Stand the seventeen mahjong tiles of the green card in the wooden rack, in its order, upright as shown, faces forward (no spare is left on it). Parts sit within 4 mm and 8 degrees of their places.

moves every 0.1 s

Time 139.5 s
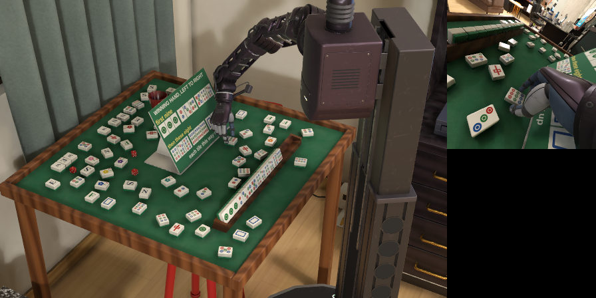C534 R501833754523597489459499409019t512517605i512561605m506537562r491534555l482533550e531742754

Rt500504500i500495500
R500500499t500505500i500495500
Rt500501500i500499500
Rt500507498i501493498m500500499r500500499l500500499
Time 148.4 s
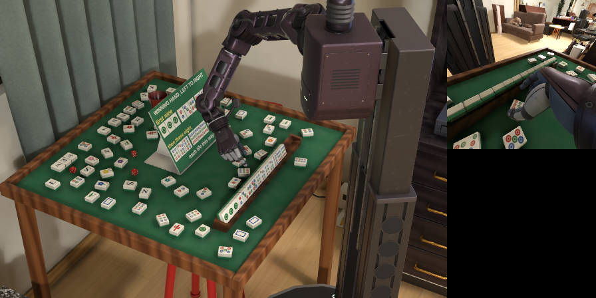C534 R512823710557582500502499400032t513509604i513570605m506536562r492534555l482533550e516733750

R500500499
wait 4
R501499499
R502499499
hold
hold
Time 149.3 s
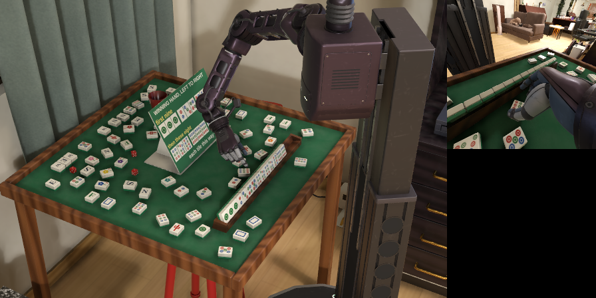C534 R513823710557582500502499400032t513509604i513570605m506536562r492534555l482533550e516733751

R500500499
hold
R500505499t500505500i500495500
R499513498
R499519497501499500500t500505500i500495500
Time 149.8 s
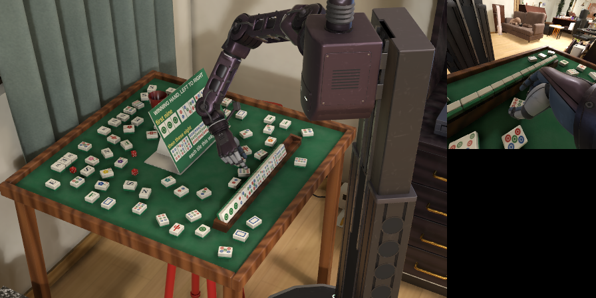C534 R513826710557582500502499400027t513512604i513566605m506536562r492534555l482533550e515735749

R500521498t500504500i500495500
R500518499500500500500t500504500i500495500
R500513499t500504500i500495500
R501508499t500504500i500494500
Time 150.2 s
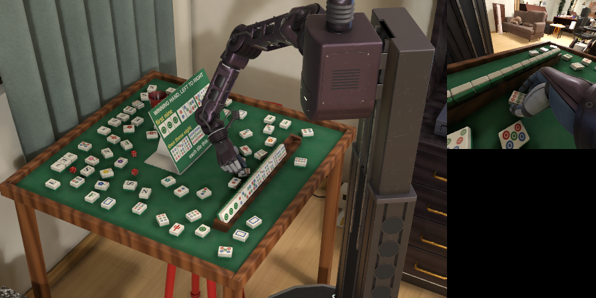C534 R512834710558582501502499400018t513517604i513560606m506536562r492534555l482533550e514742744

Rt500504500i500494500
Rt500504500i500494500
R500500500t500501500i500498500
Rt500507498i501492497r500500499l500500499
Rt501514496i503485495m500500498r500500497l500500498
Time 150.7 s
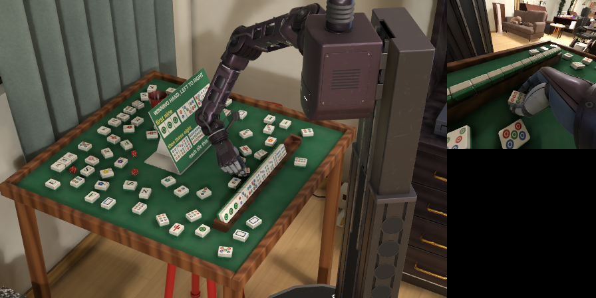C534 R512834710557582501502500400014t513519604i513555605m506536562r492534555l482533550e514742744

R501494499t501518495i503482494m500500497
R501482499t501518495i502484494l501500498
R502470498499500500500t501518495i502483494m500500497r500500498l501500498
R506461496496500500500r500500498
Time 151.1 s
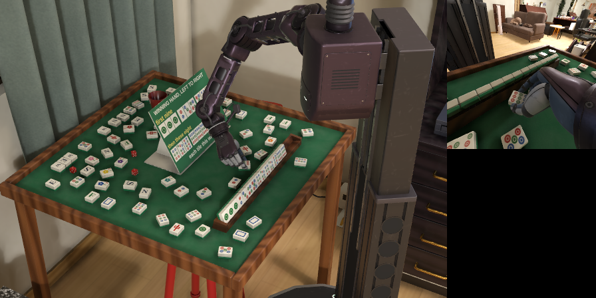C534 R513825709557582500502498400013t513520604i513555605m506536558r492534552l483533547e515737748

R514455491490501500500t502518495m500500497r500500498l500500498
R523452485484501501500
R531454479477503502500m500500497r500500498l500500498
R536459475471506504500
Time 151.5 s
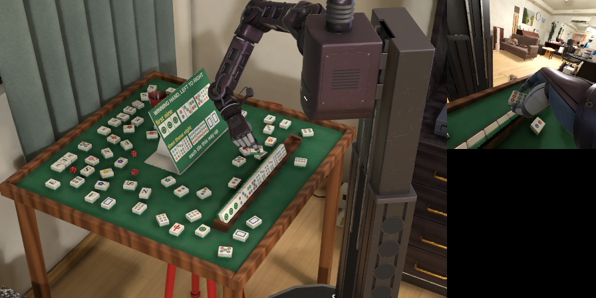C534 R523806702555580477500473404013t513520604i513555605m506536555r492534549l483533545e525726758

R536466475469511508500
R532473476470516511500m500501499r499501499l500501499
R525481480475521514500
R517487487481524516500
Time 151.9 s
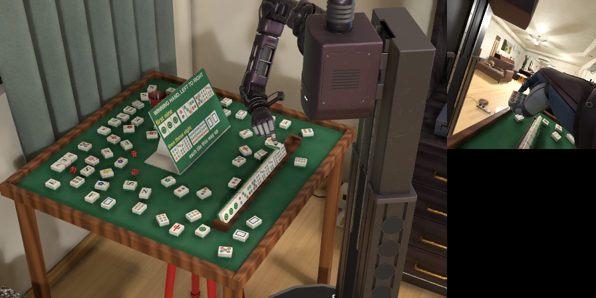C534 R535795692530571436487436424014t513520604i513555605m506537553r492534548l482534544e538723764

R511491494488526517500
R506495501495527518500m500501499r500501499l500501499
R504498508502528519500
R502501515508528519500
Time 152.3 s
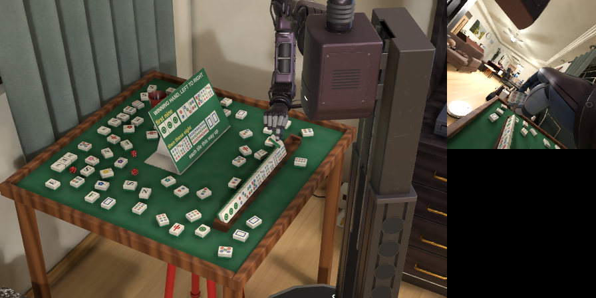C534 R536793694483569430477428434014t513520604i513555605m506538552r492535547l482535543e545720766

R503504523515527517500
R506507530521526515500
R511511536527523512500
R514516540531519509500
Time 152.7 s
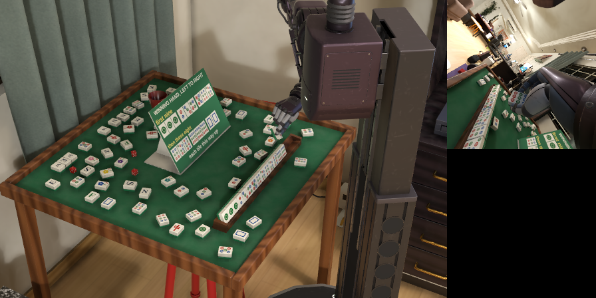C534 R538797709449579467465446424014t513520604i513555605m506538552r492535547l482535543e550716767

R519520543533516506500
R523525543534512503500
R524530539532508499500
R523534534528505497500
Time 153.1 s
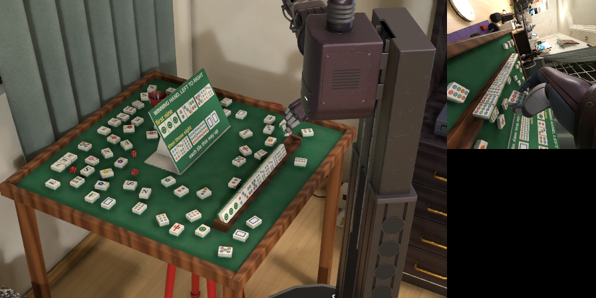C534 R548809728445582513453483413014t513520604i513555605m506538552r492535547l482535543e552719767

R518534525520503497500e503525494
R511533515513501498500
R505528507508500499500
R502520502504500499500
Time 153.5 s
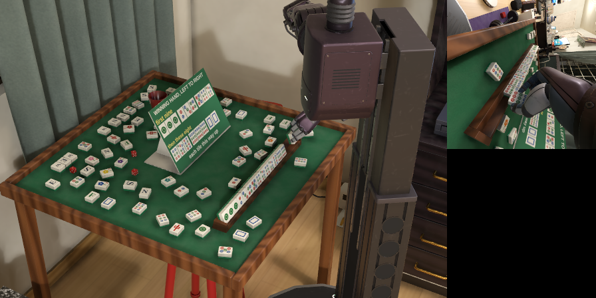C534 R553821735447580529452499412014t513520604i513555605m506538552r492535547l482535543e554729764

R500511500
hold
R499501499
Re504498501
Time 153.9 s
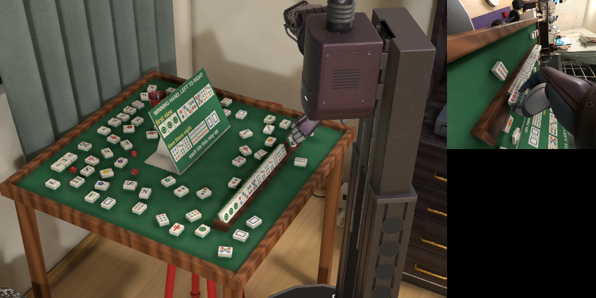C534 R553823735447580529452500412014t513520604i513555605m506538552r492535547l482535543e554732764

hold
hold
hold
hold
Rt503518495i502484495r500501499
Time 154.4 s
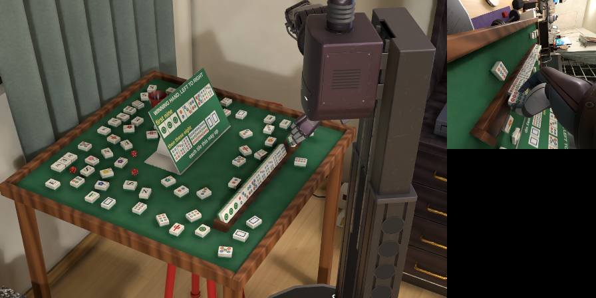C534 R553823735447580529452500412014t513520604i513555605m506538552r492535547l482535543e555731764

hold
R499499499
hold
R499500499
R499500499
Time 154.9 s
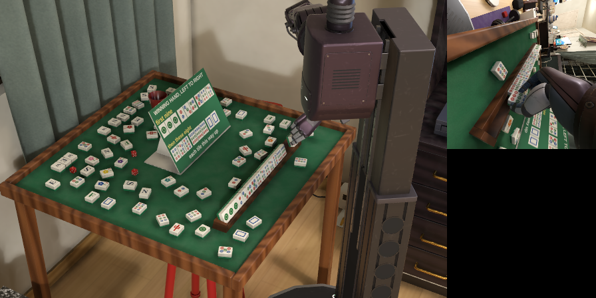C534 R553823735447580529452500412014t515520604i513555605m506538552r492536547l482535543e555731764

hold
R497503499
R494510499t500517495i503483494
R493513498
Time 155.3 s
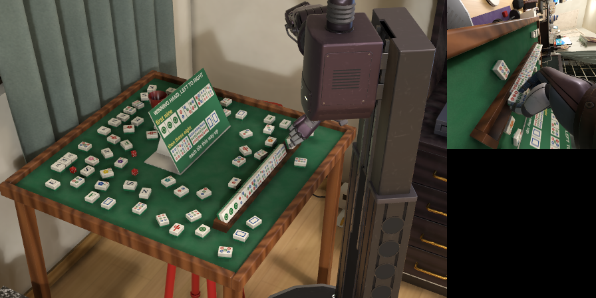C534 R551826735447580529452500412014t514520604i513555605m506538552r492536547l482535543e555732763

R495510498
R497507498
R497504498
R498501498
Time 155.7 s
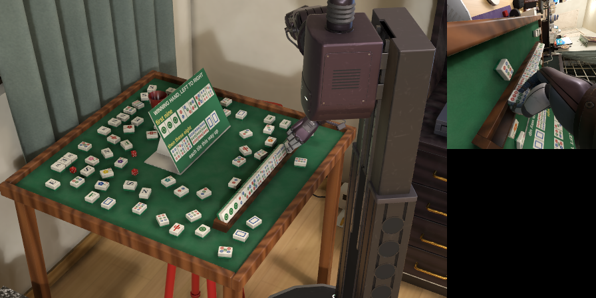C534 R550829735447580529452500412014t514520604i513555605m506538552r492536547l482535543e555735762

hold
hold
R499499499500500498500t500513497i502487496
R499499499499500497500t500505499i501495499
R499499499498501497500t500499500i500501500
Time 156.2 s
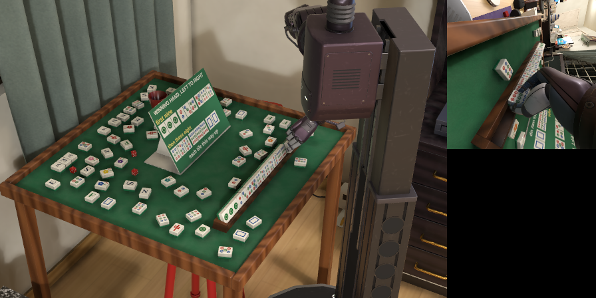C534 R550829735449581528452500412015t514520604i513555605m506538552r492536547l482535543e555734763

R500498499498500497500t500497500i500503500
R503493497499500497500t500495500i500505500
R505487493498501498500t499488500i500514500m500499504r500499503l500500502
R499482481492508498500t499492500i500512500m500499505l500499503
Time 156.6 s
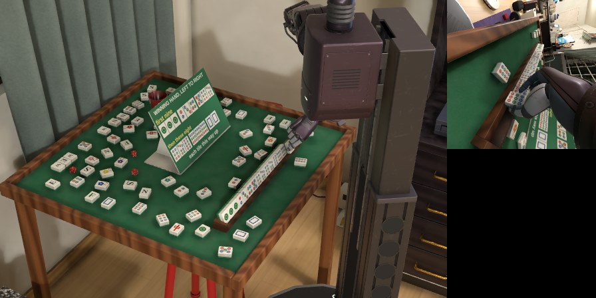C534 R551826733452584527451500413024t514513604i513563606m506538553r492536547l482535543e554731764

R489481469485516498500i500507500m500500505r500498506l501498505
R482484458480524498500m499500505r500499503
R478489451477528497500m499500504l500500502
R478492449475529497500m500499504r500500502l500500501
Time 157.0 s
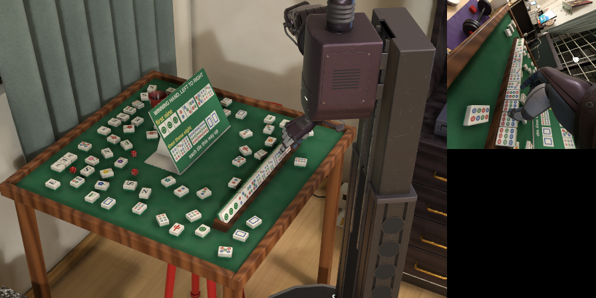C534 R545820717463591516426481435032t513509604i513570605m505537560r492534552l482533548e554733763

R478494449475529497500l500500502e512526488
R479496449475529497500e523529484
R480498450475529497500r500500502e531532479
R480499450476529497500e536534473
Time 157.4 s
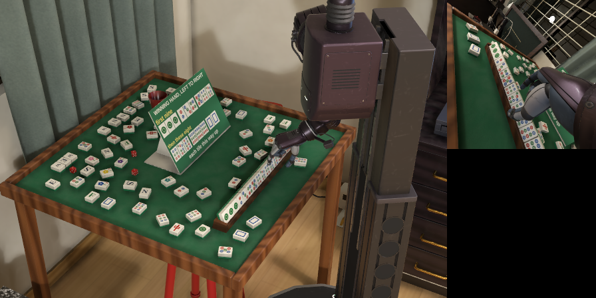C534 R537818695470595495406470482032t513509604i513570605m506536562r492534554l482533550e563745756

R480500450476529497500e542536464
R479501450475530497500e547536454
R479502451475530497500e544535445
R481504453477528497500e531532443
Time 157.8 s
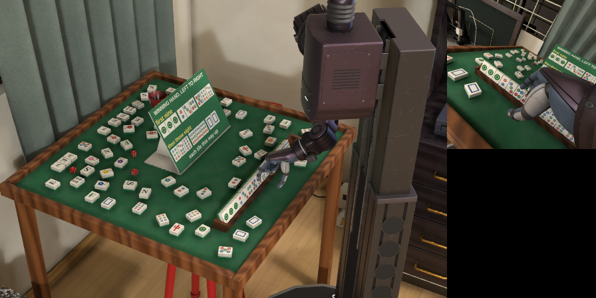C534 R529818673469591474409478534032t513509604i513570605m506536562r492534555l482533550e581761737

R482505456479526497500e525526440
R484506462482522498500e517520446
R488507469485517498500
R492508479490511499500
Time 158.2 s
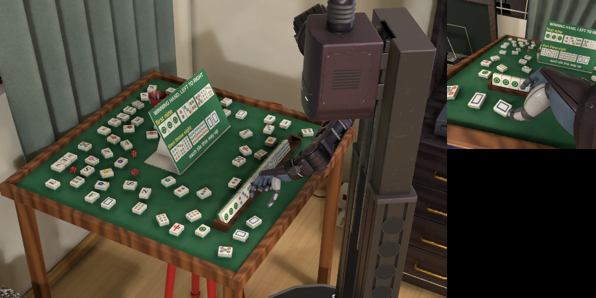C534 R522821656461584462425496566032t513509604i513570605m506536562r492534555l482533550e589770715

R495507487494507499500
R497504494
R499502497499501500500
hold
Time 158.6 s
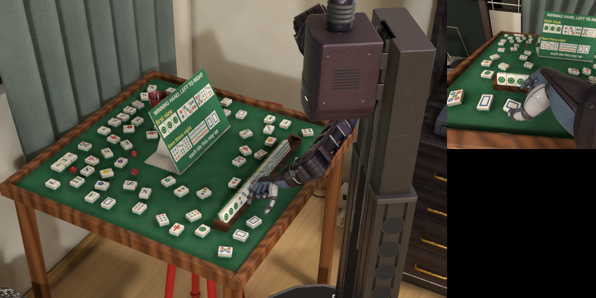C534 R521823653459582460430500571032t513509604i513570605m506536562r492534555l482533550e589772711

hold
hold
R499509499t500505500i500495500
R499518499
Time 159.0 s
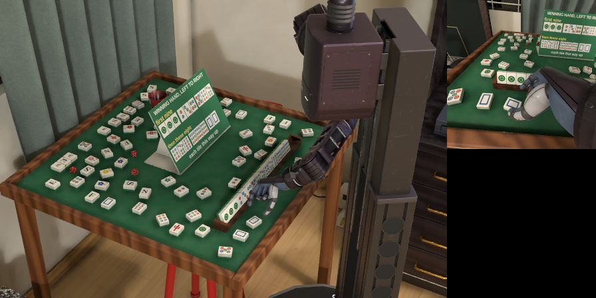C534 R521825653459582459430500571028t513511604i513567606m506536562r492534555l482533550e588772710

R499522499t500505500i500495500
R499521499t500504500i500495500
R500516500t500504500i500495500
R500511500t500504500i500494500
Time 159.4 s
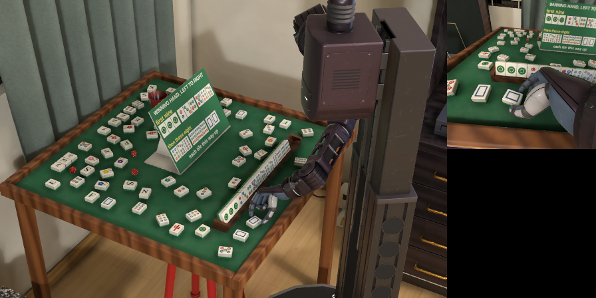C534 R521833653459582459430500571020t513516604i513561606m506536562r492534555l482533550e586773709

Rt500504500i500494500
R499502499i500494500
Rt499504500i500494500
Rt499502500i500496499
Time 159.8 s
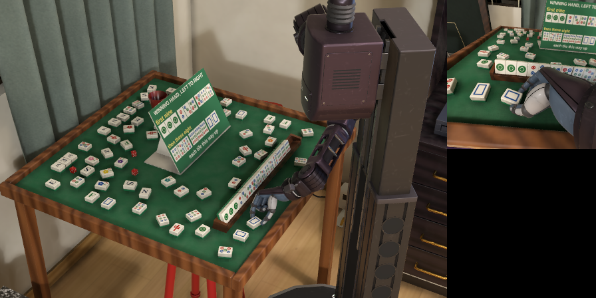C534 R521834653459582459430500571015t513518605i513556606m506536562r492534555l482533550e586774708

Rt500509498i501490497m500500498r500500499l500500499
R500499499t501516496i502485495m500500497r500500497l501500498
R500489499t502518495i503483494
R500477501501499500500t502519495i503482494m500500497r500500498l501500498
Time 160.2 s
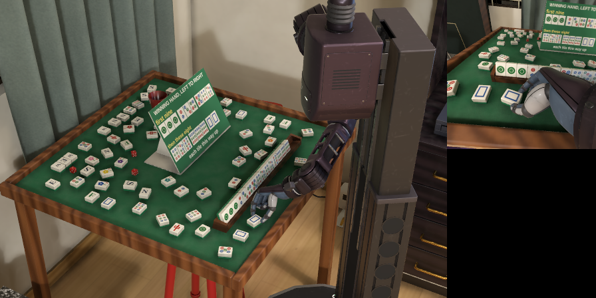C534 R521831653459582459429500571013t513520604i513555605m506537560r492534553l483533548e587773709

R503470509505495501500r500500498l500500498
R508469520510489501500m500500497r500500498l500500498
R513473534516482502500r500500498l500500498
R517478544521476503500
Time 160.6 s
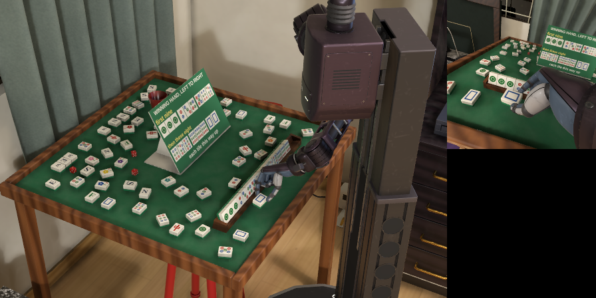C534 R525819664465588467417487554014t513519604i513555605m506537556r492534550l482533546e589767721

R519483550524474504500m500500497r500500498l500501498
R519488550524473504500
R519492550525473503500
R519494550525473503500m500501499r500501499l500501499
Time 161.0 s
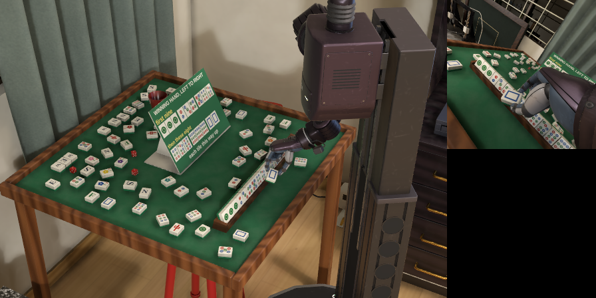C534 R534814687469594487405471510014t513519604i513555605m506537554r492534549l482534544e584751746

R520496550524473503500
R520498550524474503500
R520499550525474503500m500500499r499501499
R520500550525474503500
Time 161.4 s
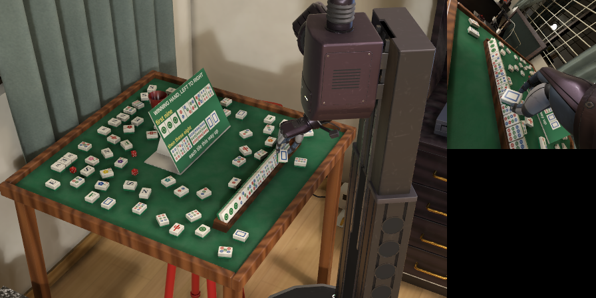C534 R542813709466594508412471462014t513519604i513555605m506538553r492535548l482535543e573732761

R520502550524474503500
R521505549524474503500
R520506546523475503500
R518507543521477503500
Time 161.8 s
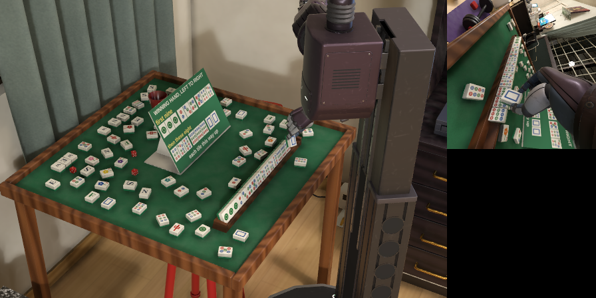C534 R551815731454586523435486425014t513519604i513555605m506537552r491535547l482535543e565722766

R514509535517482502500
R511511528514486501500
R507511517509491501500
R503509509505496500500
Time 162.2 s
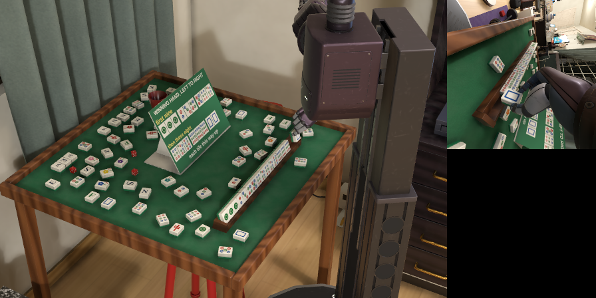C534 R555819742447580528451498413014t513519604i513555605m506537552r491535547l482535543e565722766

R501505503503499500500
hold
hold
hold
hold
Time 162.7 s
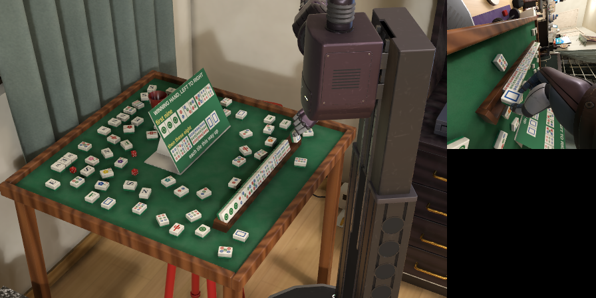C534 R555820742447580530451500413014t513519604i513555605m506537552r491535547l482535543e566723766

R496507499
R494513499
R494513499
R495509498
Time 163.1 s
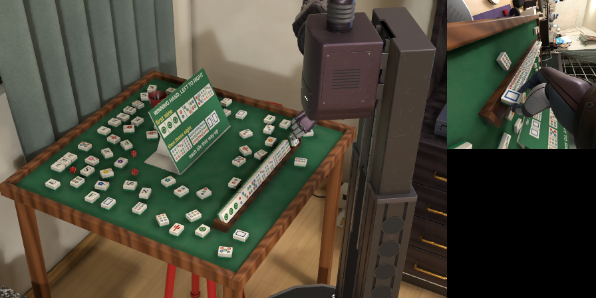C534 R553824742447580530451500413014t513519604i513555605m506537552r491535547l482535543e568725765

R496505497
hold
R499500498
hold
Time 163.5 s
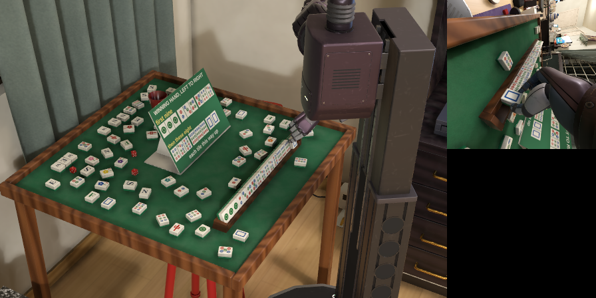C534 R552826742447580530451500413014t513519604i513555605m506537552r491535547l482535543e568726764

hold
R499499499499499498500t501514497i502487496r500501499
R499499499498499497500t500505499i500495499r500501500
R499499499498500497500t500499500i500501500r500499500
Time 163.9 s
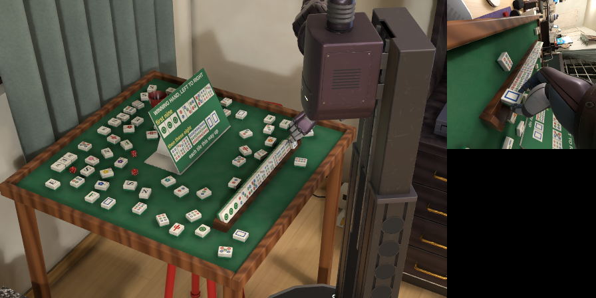C534 R552825742449582528452500412015t513519604i512555606m506537552r491536547l482535543e567726765

R499498499499500497500t500497500i500503500r500499500
R503493497499500497500t500495500i500505500
R504487497498502497500t500487500i500515500m500499504r500500503l500500501
R497484507492508494500t500492500i500512500m500498506r500499503l500498505
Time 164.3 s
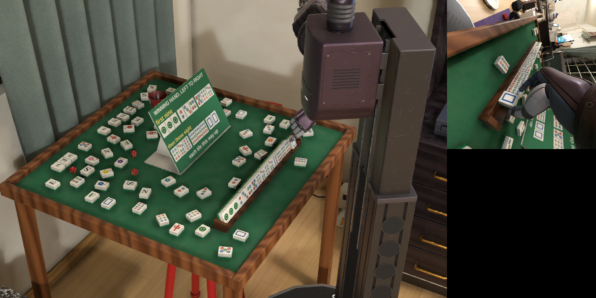C534 R554822741454585526449499414029t513510605i512566606m506537555r491535549l482535544e565723766

R487485519486515491500t500496500m500498506r500499506
R478488529482521488500m499500505l500500502
R472492536480526486500m499501504r500500503l501500501
R469495540480529486500r500500502l501500501
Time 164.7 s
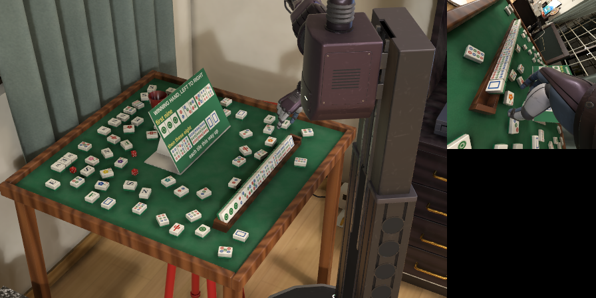C534 R545818754478597513424491436032t513509605i512570606m505536561r492534554l482533548e555714768

R468497542482531487500
R467499543484532489500l500500501
R466500545485534490500r500500501l500500501
R465501546486535492500l500500501
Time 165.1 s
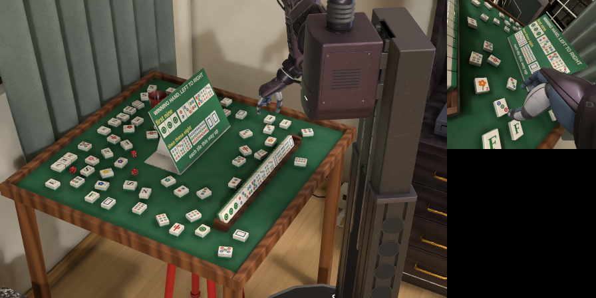C534 R531818773496600495402495480032t513509605i512570606m505536562r492534555l482533549e550711768

R465503545487535495500
R467504543488534497500m500500501
R470505540490532499500
R476506533492527500500
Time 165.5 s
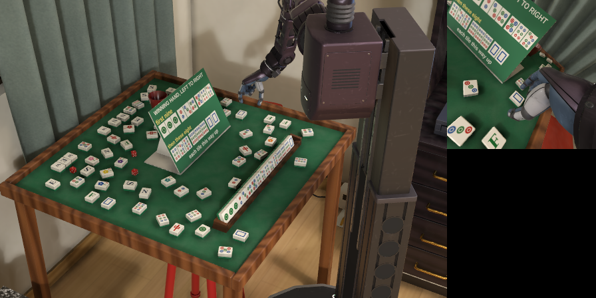C534 R517820791494598480404499528032t513509605i512570606m505536563r492534556l482533550e552717767

R483507524495520501500
R489508515497513501500
R493507508498508501500
R497504502
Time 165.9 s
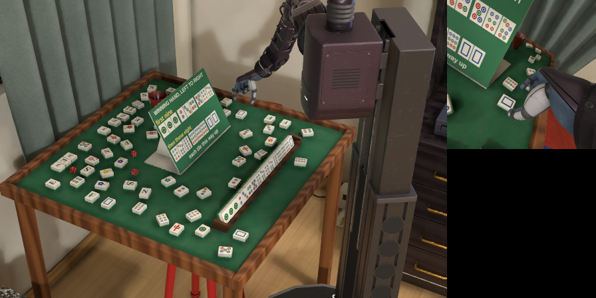C534 R513823797489597476410500544032t513509605i512570606m505536563r492534556l482533550e554725766

R499501499
hold
hold
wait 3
R501499498
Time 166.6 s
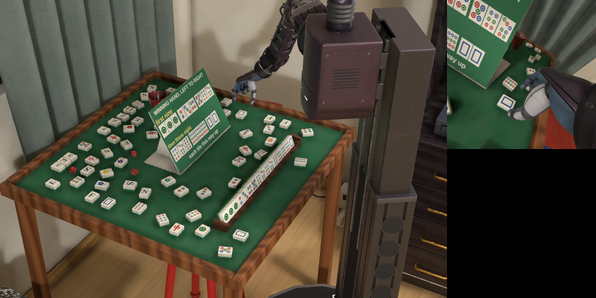C534 R513823797489597477410500544032t513509605i512570606m505536563r492534556l482533550e554725766

hold
hold
hold
R500508498t500505500i500496500
R501517498
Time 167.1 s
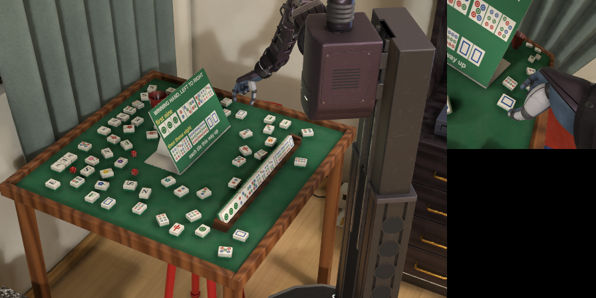C534 R513824797489597477410500544031t513510605i512569606m505536563r492534556l482533550e554727765

R501521498t500505500i500496500
R500520499t500504500i500495500
R500515499t500504500i500495500
R500510498t500504500i500494500
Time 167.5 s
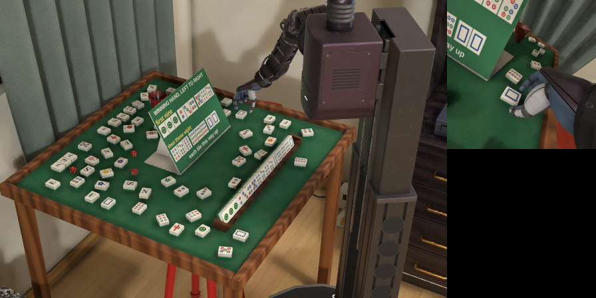C534 R513833797489597476410500544022t513515605i513564606m505536563r492534556l482533550e554738761

R500505498t500504500i500494500
Rt500504500i500494500
Rt500504500i500494500
Rt500504500i500493500
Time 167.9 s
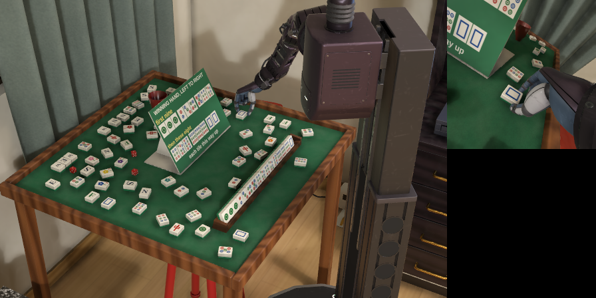C534 R513834797489597477410500544015t513519605i513558606m505536563r492534556l482533550e553741759

Rt500504499i501495499
R500498498t501511497i502489496m500500498r500500498l500500499
R500488499t501518495i503483494m500500497l500500498
R501476498t501519495i502483494r500500497l501500498
